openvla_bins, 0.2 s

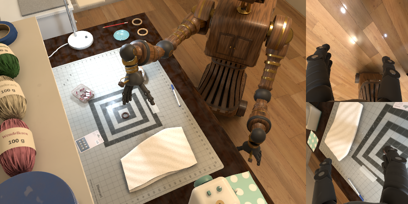R -65 -5 1347, 19 91 37, -82 -7 57, 126, tips 0 -76 145, 23 74 147, 0 74 147, -23 74 146. L 530 306 1635, 1 59 81, -93 -29 22, 126, tips 0 76 145, 23 -74 147, 0 -74 147, -23 -74 147. Camera 1994, -1 -59 -81

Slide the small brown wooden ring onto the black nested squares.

done
